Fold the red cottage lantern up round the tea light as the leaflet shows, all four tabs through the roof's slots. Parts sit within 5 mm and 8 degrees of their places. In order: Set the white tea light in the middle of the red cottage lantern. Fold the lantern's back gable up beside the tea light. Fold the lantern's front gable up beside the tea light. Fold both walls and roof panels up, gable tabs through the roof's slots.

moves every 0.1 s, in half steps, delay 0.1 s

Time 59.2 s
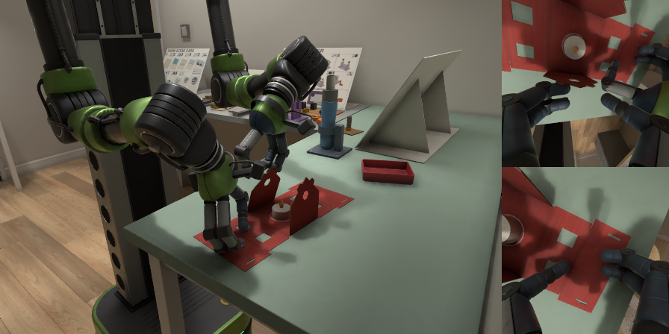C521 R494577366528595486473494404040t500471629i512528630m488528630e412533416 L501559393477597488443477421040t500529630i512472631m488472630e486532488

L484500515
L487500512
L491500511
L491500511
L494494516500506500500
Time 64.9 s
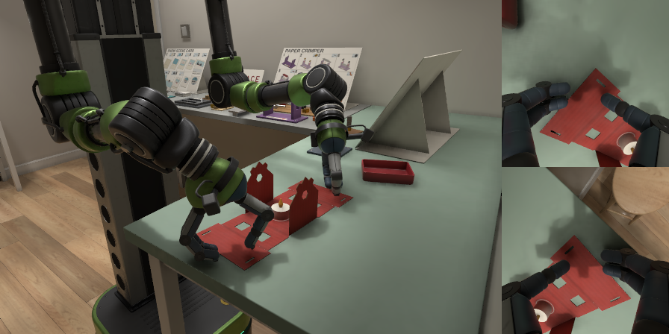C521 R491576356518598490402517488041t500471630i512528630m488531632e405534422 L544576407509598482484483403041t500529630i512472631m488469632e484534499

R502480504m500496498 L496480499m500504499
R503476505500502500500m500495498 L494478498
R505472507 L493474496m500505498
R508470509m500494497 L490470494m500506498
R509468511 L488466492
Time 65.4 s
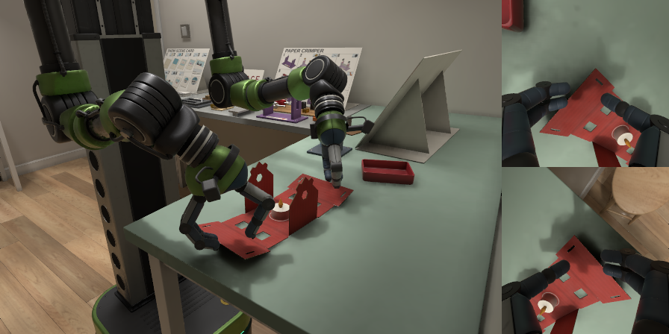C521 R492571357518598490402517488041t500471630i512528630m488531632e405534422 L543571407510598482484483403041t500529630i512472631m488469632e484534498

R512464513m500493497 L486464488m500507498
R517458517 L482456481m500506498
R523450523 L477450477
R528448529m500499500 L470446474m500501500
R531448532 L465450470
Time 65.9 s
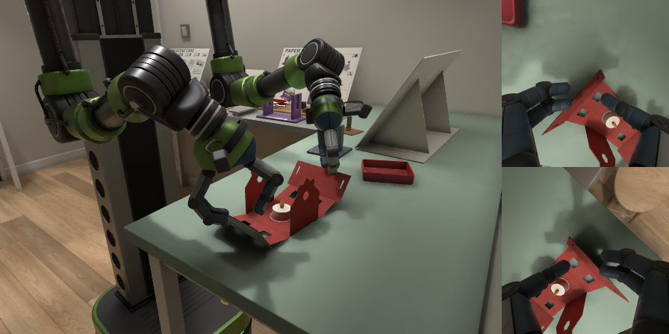C521 R496562360518598490402517488038t500471630i512528630m488525629e407534421 L540561403510598482484483403038t500529630i512472631m488475630e485533496

R534454537m500501501 L462456467m500499500
R537460537 L462460464m500499500
R532470533m500501501 L467470468m500499500
R526478528m500501501 L471480475
R515488519m500501501 L481488486m500499501
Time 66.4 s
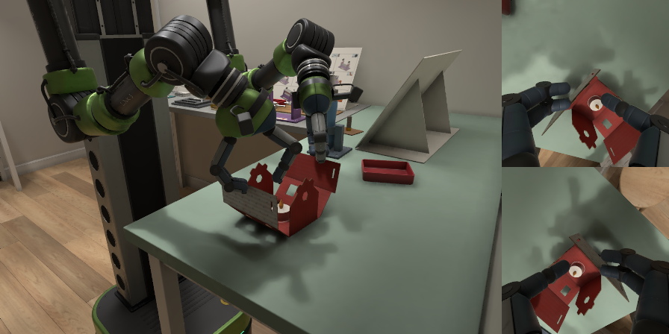C521 R503553368518598490402517488039t500471630i512528630m488526630e411533419 L532553395510598482484483403039t500529630i512472631m488474630e486532491

Rm500502500
Lm500498501
Rm500501500
Lm500499500
hold
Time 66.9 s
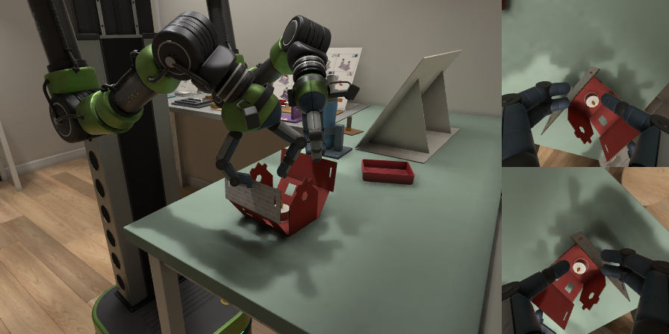C521 R505552369518598490402517488040t500471630i512528630m488528631e412533419 L530552394509598482484483403040t500529630i512472631m488472631e486532490

hold
R486508488 L514506515
R471516475 L526516528
R456530462 L541530541
R452540455 L544542547
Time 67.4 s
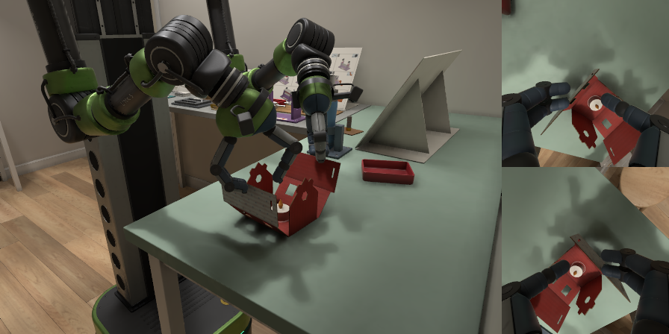C521 R502554366518598490402517488040t500471630i512528630m488528631e411533419 L533553397509598482484483403040t500529630i512472631m488472631e486532491

R453552456 L544552547
R458556460 L540556543
R462556467 L535554536
R467550474500498500500 L528550529500502500500
R477536493501484498500 L514536517499514502500
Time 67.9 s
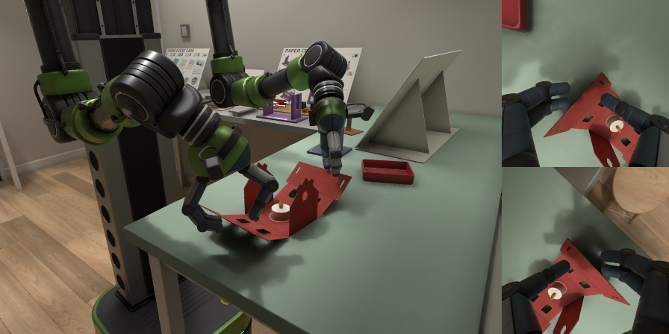C521 R493564358518598490402517488040t500471630i512528630m488528631e406534421 L542564405509598481484483403040t500529630i512472631m488472631e485533497

R485524511504470498500 L498524506498528506500
R490516523507462498500 L489516498498538509500
R493514526510458498500 L485514495499542510500
R493512526511458499500 L485512495499544510500
R493512526511458499500 L485512495499544510500
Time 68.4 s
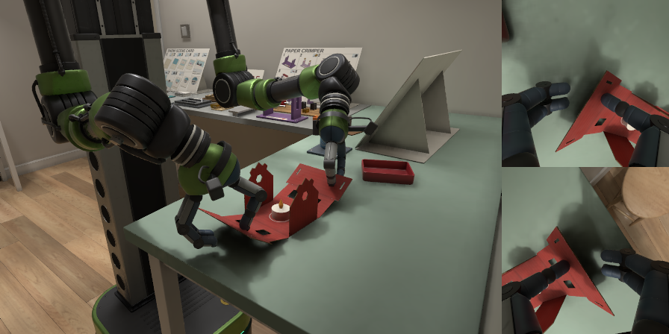C521 R490571360521598500408519466040t500471630i512528630m488528631e406534420 L542571407499598479462481409040t500529630i512472631m488472631e488533495

R493514529511458499500 L485514495496542510500
R493514529510458498500 L485514495496542510500
R493514529510458498500 L485514495499542510500
R493512526510460498500 L485512495499540510500
R496508517507472498500 L490508496499526507500
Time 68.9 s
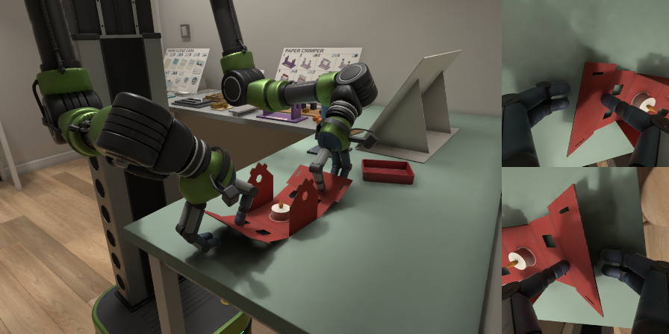C521 R488574367520597514424524439040t500471630i512528630m488528631e409533416 L539574405485597481436476427040t500529630i512472631m488472631e495531489

hold
L499498502500504500500
L497498503
L499498502
hold
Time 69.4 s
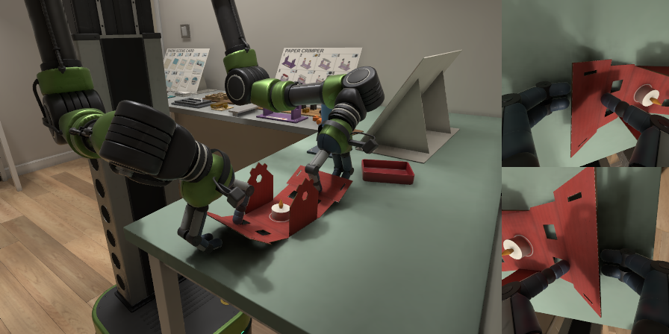C521 R488575368519597518430526433040t500471630i512528630m488528631e411533414 L538575405482597482430474433040t500529630i512472631m488472631e498530487

hold
hold
R506490505509498492500 L489490491491498511500
R514478512519498482500 L479478482483498520500
R518466516524498476500 L476466479476498524500
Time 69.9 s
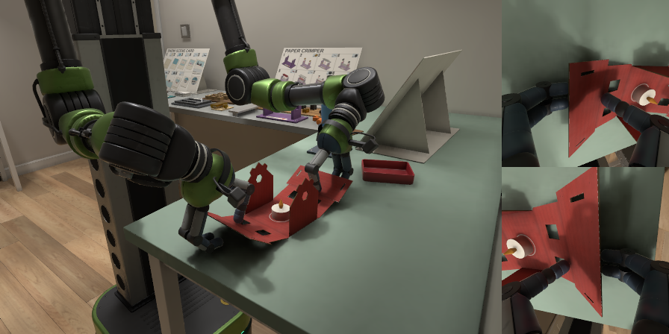C521 R489574369521595521431530434040t500471630i512528630m488528631e411532413 L537574404478595479432470434040t500529630i512472631m488472631e498529487

R518456519524500476500 L477458480476500524500
R518452519520500480500 L479452482480500520500
R519452521516500485500 L477452480484500515500
R522456524512500486500 L476456479488500514500
R525460527512500486500 L474460478488500514500
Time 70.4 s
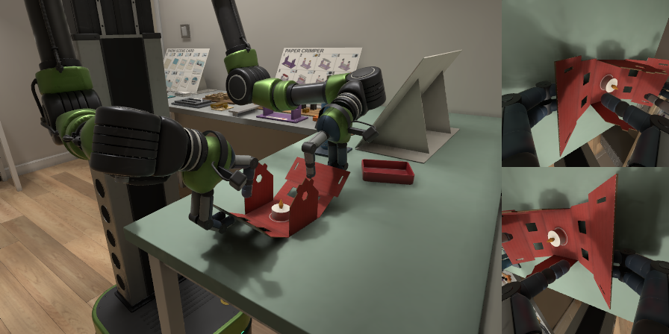C521 R494564373536586535438550440040t500471630i512528630m488528631e411532412 L531564398464587465438450439040t500529630i512472631m488472631e498529487

R526466528513500488500 L474464475485500514500
R526468528515500486500 L474468475484500515500
R526474528516500485500 L471474475484500515500
R526478528514500483500i500500501 L471478475484500515500i500499500
R523484528514500483500 L471484475485500514500
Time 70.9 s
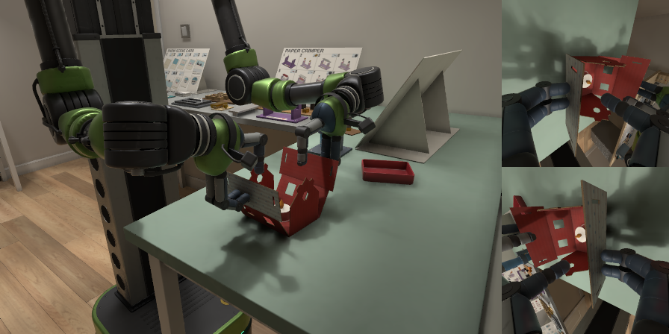C521 R500557379545578544444563446040t500471630i512528630m488528631e411532412 L525557392455578456445437446040t500529630i512472631m488472631e498529486

R523488525512500486500 L473488476488500514500
R522494524509500492500 L476494479492500509500
R520496523 L479496482
R517498520 L482498484
R512500516 L484498488m500501500
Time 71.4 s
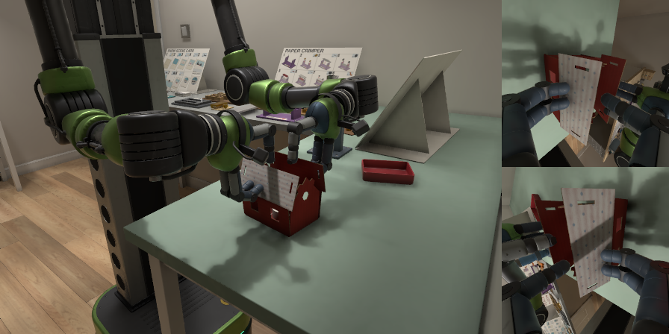C521 R505555384550571549449570451040t500471630i512528631m488528631e412532413 L520555387449571451449430450040t500529630i512472631m488472631e497529486

L488498492
L491498495
R500498503i500500499 L493498496
L493498496
R502498504 L494500498
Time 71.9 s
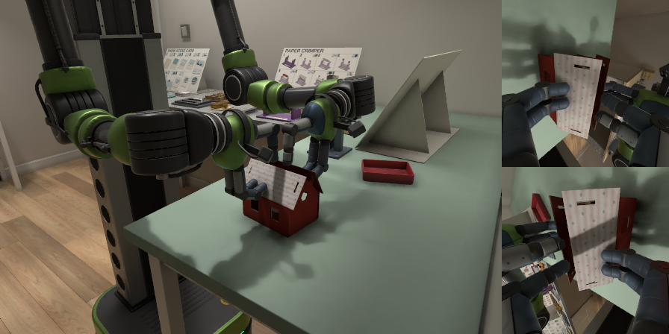C521 R507555386550571549449570451040t500471630i512528631m488528631e412532414 L518555385449571451450429450040t500529630i512472631m488472631e496529485

R503498505 L494500498
R503498505i500499500 L494500498
R503498505m500499500 L494500498
R503500505
R503500505 L497502497
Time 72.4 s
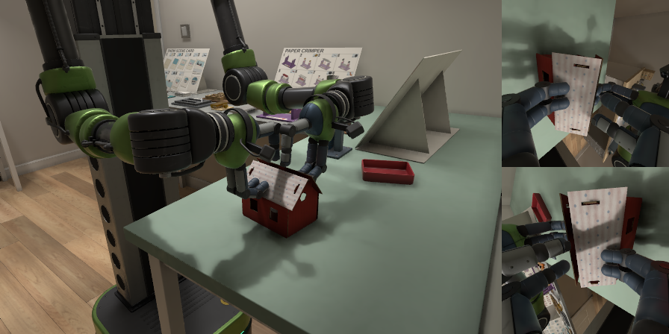C521 R508555387550571549449570451040t500471630i512528630m488528631e412532414 L517555384449571451449429450040t500529630i512472631m488472631e496529485

R503502505 L497502497m500501500
R503502505i500500501
R503502505 Li500501500
R503502505
R503502505
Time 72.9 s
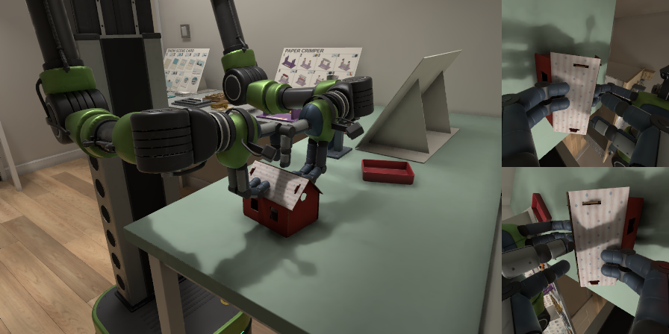C521 R508555387550571549448570451040t500471630i512528630m488528631e412532414 L517555384449571451449430450040t500529630i512471631m488472630e496529485

R505502507
Ri500500502 Lm500501501
R503502505
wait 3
R499496502 L500496503
R493488496500500500500 L505488510501500498500m500500502
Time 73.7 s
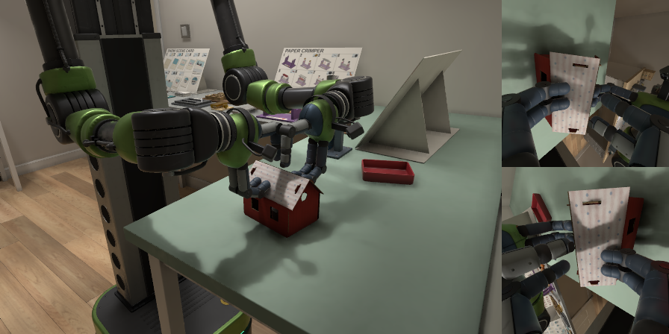C521 R508555387550572549448570451040t500471630i512528630m488528630e412532414 L517555384449571451449430450040t500529630i512472631m488472630e496529485

R480470483491500508500i500500502 L519468521508500491500
R467452471483500517500 L531450532516500482500m500499500
R461440463476500524500i500500499 L537438540523500477500m500500499
R459436462475500526500 L538436541525500474500
R459436462475500526500 L540436540526500473500
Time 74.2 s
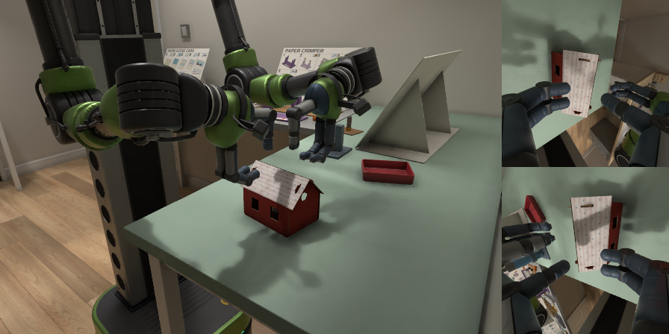C521 R503547382542581541441559444040t500471630i512528631m488528631e413532413 L522547390457581459442441444040t500529630i512472631m488472631e497529485

R462440464476500524500 L538442538525500474500
R473460476484500518500 L526460528517500483500
R486480488 L511480515509500492500
R494494498497498503500
hold
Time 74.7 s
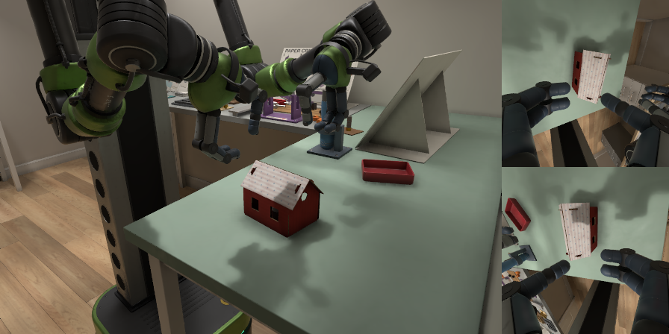C521 R497538375530591530434543438040t500471630i512528631m488528631e417530408 L529538396469590470435457437040t500529630i512472631m488472631e501527481

hold
hold
hold
hold
L499498502
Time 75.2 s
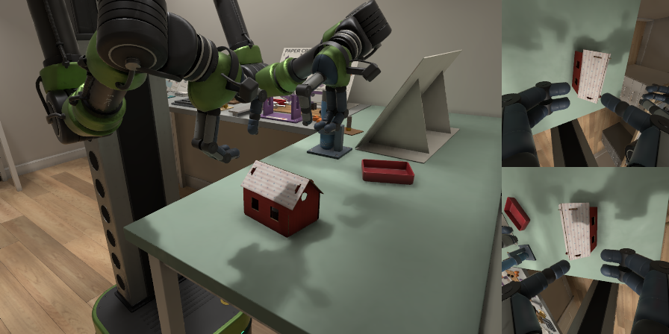C521 R496538375530591530435542437040t500471630i512528631m488528631e417530408 L529538396470591471435458437040t500529630i512472631m488472631e501527481

hold
hold
hold
hold
hold
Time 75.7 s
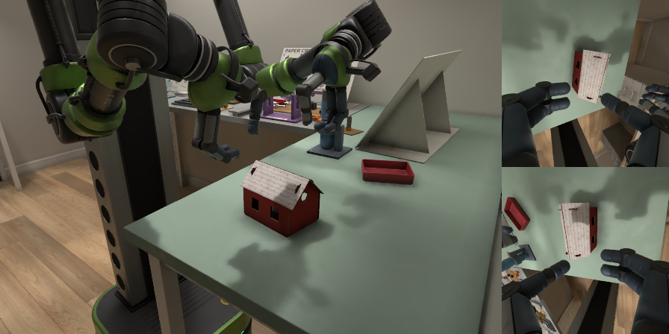C521 R496538375530591530435542437040t500471630i512528631m488528631e417530408 L529538396469591471435458437040t500529630i512472631m488472631e501527481

done
